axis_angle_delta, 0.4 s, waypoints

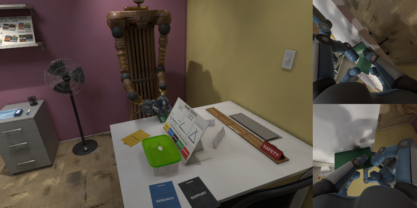R 620 -63 48, -8 68 -73, -55 58 60, 15, tips 0 0 179, 34 0 132, 0 35 132, -34 0 132. L 607 -4 19, 64 -31 -70, -74 -2 -67, 17, tips 0 2 180, 34 0 132, 0 -34 132, -34 0 132. Base. Camera 2014 -464 814, -87 26 -42, 31 95 -5

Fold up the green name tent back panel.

right position: -0.1 -3.1 -0.6; rotation: -0.05 0.50 -0.87 5.6; gripper: 1.6; thumb: 0.0 -0.1 0.0; index: 0.0 0.0 0.1; middle: 0.0 0.0 0.0; ring: 0.0 0.0 0.0
left position: 0.2 0.0 0.4; rotation: -0.20 0.82 0.54 0.6; gripper: 2.3; thumb: 0.0 0.6 0.3; index: 0.0 0.0 0.0; middle: 0.0 0.0 -0.1; ring: 0.0 0.1 0.1
base: 0.0 -0.1 0.0
